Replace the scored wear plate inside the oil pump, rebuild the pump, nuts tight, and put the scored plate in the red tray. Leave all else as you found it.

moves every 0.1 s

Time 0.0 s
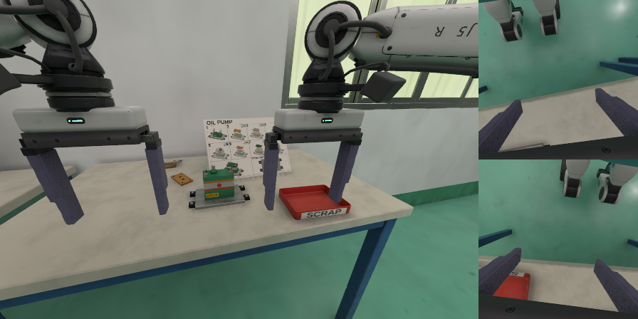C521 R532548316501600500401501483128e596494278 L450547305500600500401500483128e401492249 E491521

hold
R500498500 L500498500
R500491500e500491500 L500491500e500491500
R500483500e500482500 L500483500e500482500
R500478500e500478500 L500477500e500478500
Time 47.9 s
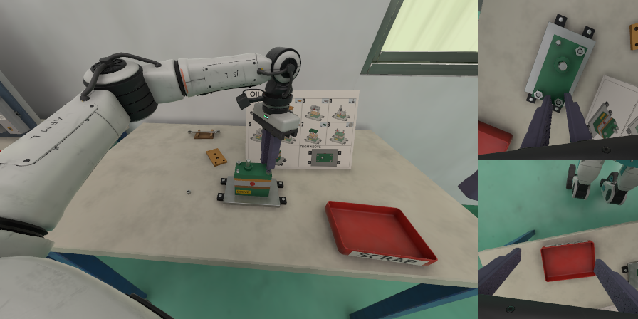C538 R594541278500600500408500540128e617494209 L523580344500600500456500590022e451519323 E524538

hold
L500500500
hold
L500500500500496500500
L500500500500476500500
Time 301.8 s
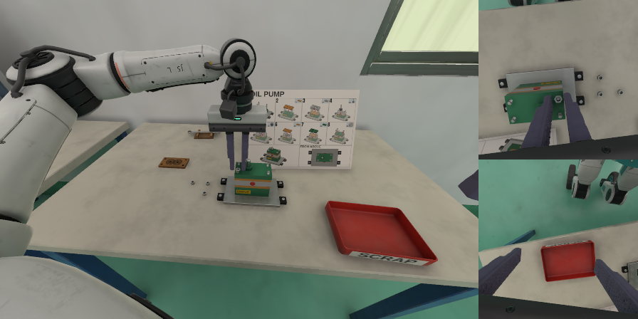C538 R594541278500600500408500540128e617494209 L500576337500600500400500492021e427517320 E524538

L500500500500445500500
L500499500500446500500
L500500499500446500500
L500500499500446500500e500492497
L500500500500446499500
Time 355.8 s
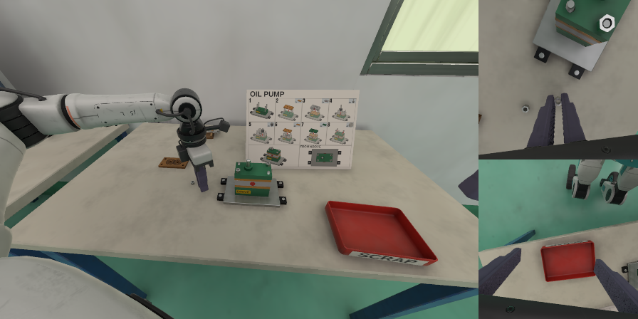C538 R594541278500600500408500540128e617494209 L472597338500600500555500417012e401528312 E524538

L510468499500463500500e509486503
L517464499500456500500e515481505
L524465499500453500500
L530469499499453500500
L534473499500452500500
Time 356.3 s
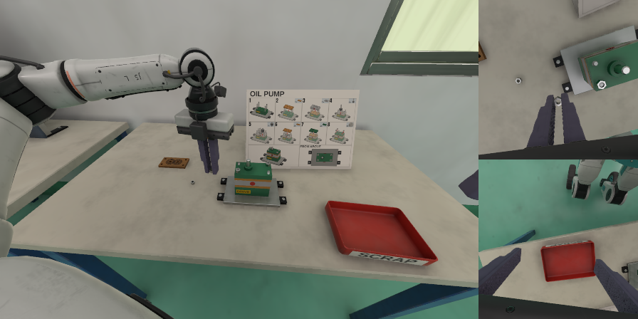C538 R594541278500600500408500540128e617494209 L482578337500600500599500484012e411518315 E524538

L536477498500452500500
L539481498500452500500e536479505
L541485498500452500500e537479502
L542489498501452500500e538482501
L542492498501453499500e539485500
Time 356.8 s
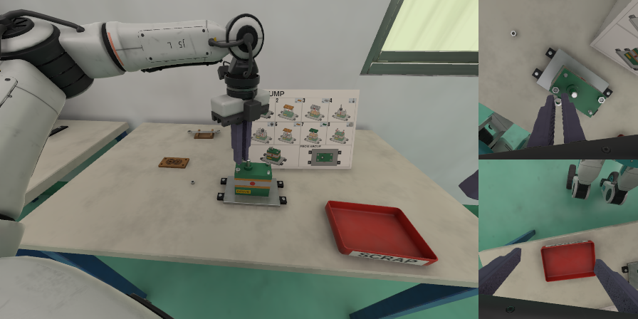C538 R594541278500600500408500540128e617493209 L502569336499600500578501563012e432507318 E524538

L540496498500455499500
L537500499500459499500
L528506500500467500500
L518510499500476500500
L508508500501487499500
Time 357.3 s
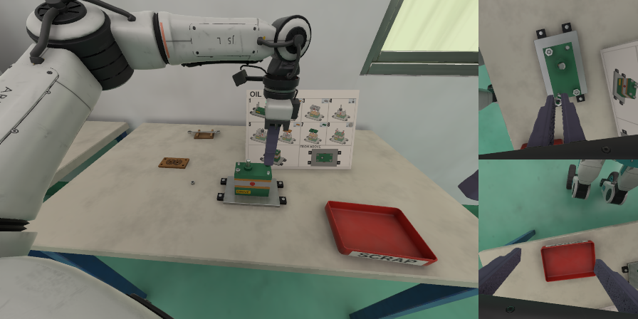C538 R594542278500600500408500540128e617494209 L521569336499600499514501599012e449504317 E524538

L502503500
hold
L500499500500500500500
L500501500500499500500
L500510500499496500500
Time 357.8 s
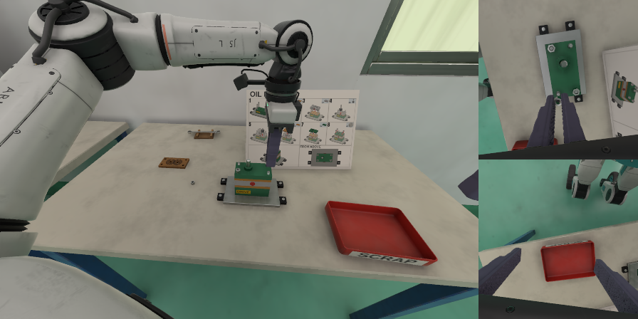C538 R594541278500600500408500540128e617494209 L522571335500600500506500600012e449504317 E524538

L500519500499494500500
L500520500500496500500
L500516500500503500500
L500508500500523500500
L500503499500545500500
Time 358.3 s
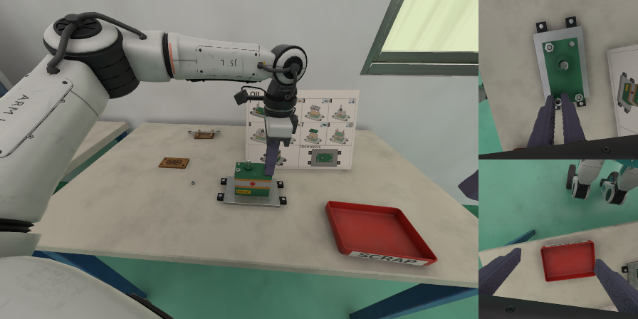C538 R594541278500600500408500540128e617494209 L522579336500600500516500599012e449508319 E524538

L500502499500555500500
L500502499500556500500
L500502499500556500500
L500502499500557500500
L500502499500557500500e499506502
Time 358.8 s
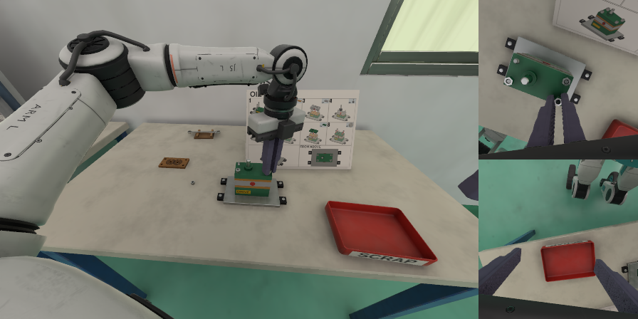C538 R594541278500600500408500540128e617494209 L522579336500600500594500535012e449513321 E524538

L500501499500556500500
L500501499500556500500
L500501499500557500500
L500501499500557500500
L500501499500557500500
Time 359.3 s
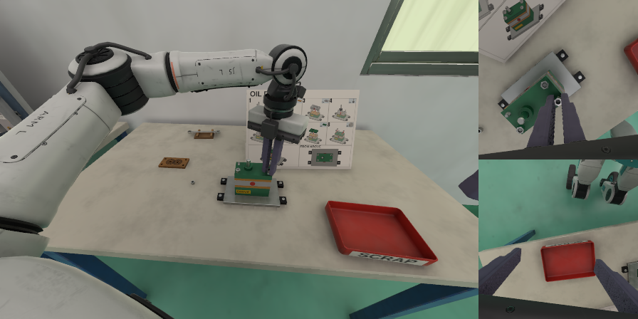C538 R594541278500600500408500540128e617494209 L522578336500600501575500434012e448516322 E524538

L500501499500557500500
L500501499500556500500
L500501500500556500500e501503501
L500501500500557501500
L500501500500557501500
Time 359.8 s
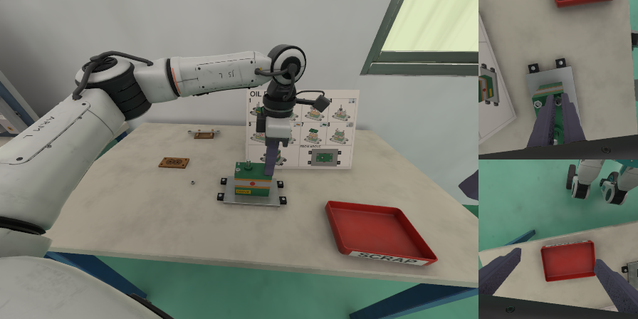C538 R594541278500600500408500540128e617494209 L522579336500600500477500403012e448519323 E524538

L500501500500556500500
L500501500500556500500
L500501500500556500500
L500501500500556500500
L500501500500556500500
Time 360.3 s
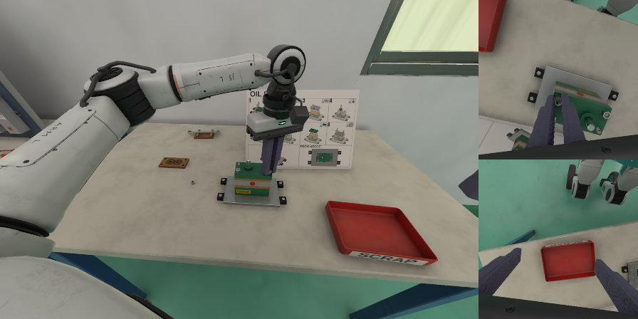C538 R594541278500600500408500540128e617494209 L522579336500600500404500473012e449523324 E524538

L500501500501556500500
L500501500501556500500e500500500
L500501500500556500500
L500500500500552500500
L500498500500532500500
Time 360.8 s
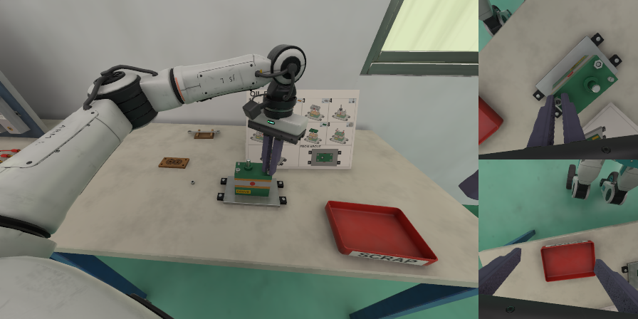C538 R594541278500600500408500540128e617494209 L522579336500600500429500571012e449524324 E524538

L500496500
hold
L500495500500500500500
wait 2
L500495500500500500510
L500495500500500500509
hold
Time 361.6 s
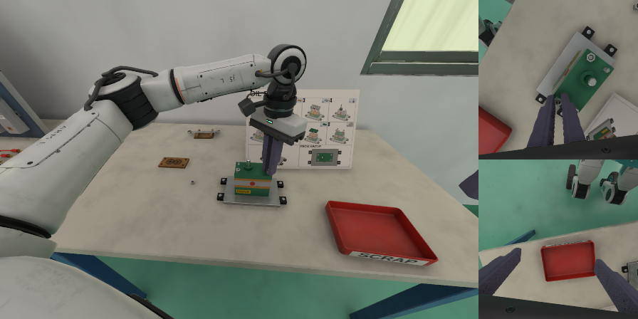C538 R594541278500600500408500540128e617493209 L522578335500600500436500577012e449524324 E524538

hold
hold
L500503499
L500504499500487501500
L499504499500464500500
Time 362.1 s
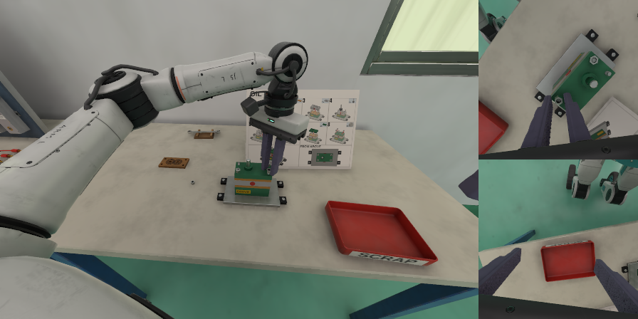C538 R594541278500600500408500540128e617494209 L522578335500600500425500566021e450524324 E524538

L499503500500448500500
L500502500500444500500
L500501500500444500500
L500500500500443500500
L500500500500443500500e500494499
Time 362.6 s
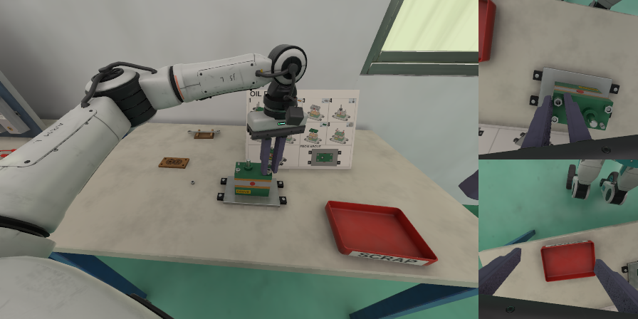C538 R594541278500600500408500540128e617494209 L522579335500600500406500465021e449523323 E524538

L500500500500444500500
L500500500500443499500
L500500500500443499500
L500500500500444500500e499492498
L500500500500444500500
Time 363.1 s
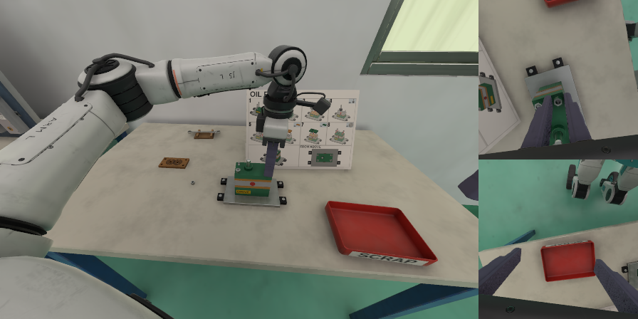C538 R594541278500600500408500540128e617494209 L522579335500600500488500401021e449520323 E524538

L500500500500443500500
L500500500500443500500
L500500500500444500500
L500500500500444500500
L500499500500443500500e499491497
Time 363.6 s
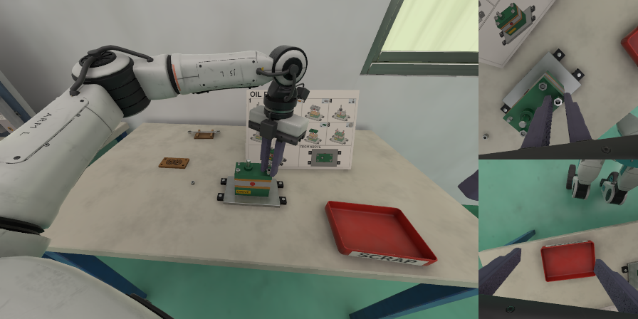C538 R594542278500600500408500540128e617494209 L522579335500600500582500443021e449517322 E524538

L500499500500443500500
L500500500500443500500
L500500500500444500500
L500500500500444500500
L500500500500443500500
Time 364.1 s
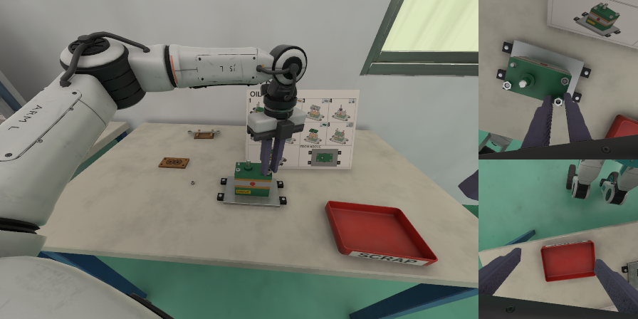C538 R594541278500600500408500540128e617494209 L522579336500600500593500537021e449513321 E524538

L500500500500443500500e501489496
L500500500500444500500
L500500499500457500479
L500500499500480500500
L500500500500495500500
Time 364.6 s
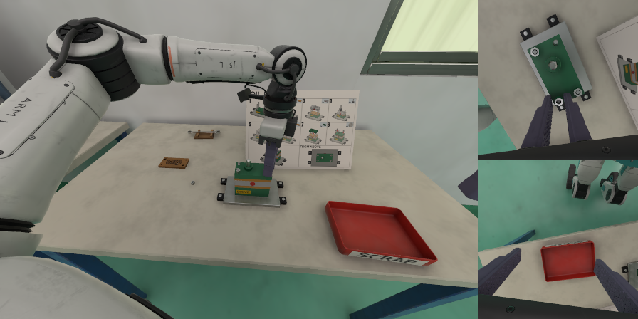C538 R594541278500600500408500540128e617494209 L522579335500600500535500594021e449508319 E524538

hold
hold
hold
L500500499500513500500
L500500499500536500500
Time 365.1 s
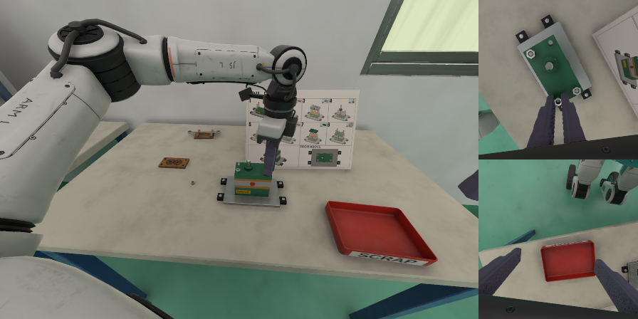C538 R594542278500600500408500540128e617494209 L522579335500600500549500587012e449509319 E524538

L500500500500552500500
L500500500500557500500
L500500500500557500500
L500500500500556500500
L500500500500556500500
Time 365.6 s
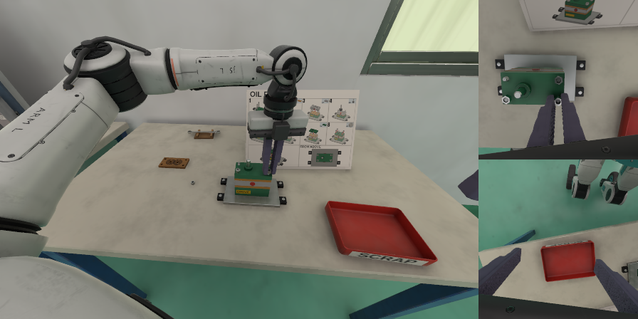C538 R594541278500600500408500540128e617494209 L522579335500600500600500498012e449514321 E524538

L500500500500557500500e499504501
L500500500500557500500
L500500500500556500500
L500500500500556500500
L500500500500557500500
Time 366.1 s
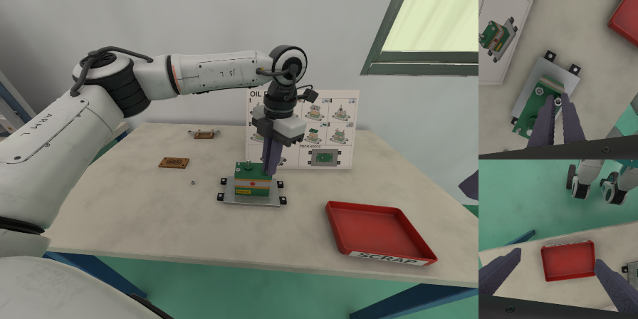C538 R594541278500600500408500540128e617494209 L522579336500600500545500410012e449517322 E524538

L500500500500557500500
L500500500500556500500
L500500500500556500500
L500500499500557500500
L500500499500557500500e499501500
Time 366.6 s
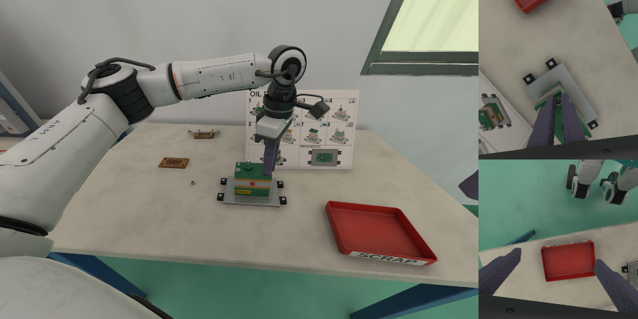C538 R594541278500600500408500540128e617494209 L522579336500600500441500419012e449521323 E524538

L500500499500557500500
L500500499500557500500
L500500499500557500500
L500500499500556500500
L500500499500556500500
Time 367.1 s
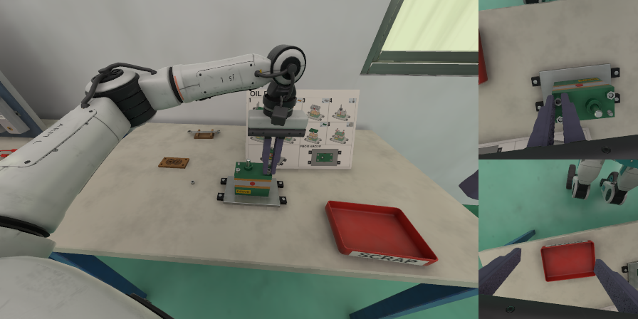C538 R594541278500600500408500540128e617493209 L522579336500600500401500515012e449523324 E524538

L500500499500557500500
L500500499500557500500
L500500499500544500510
L500500499500520500509
L500500499500505500500
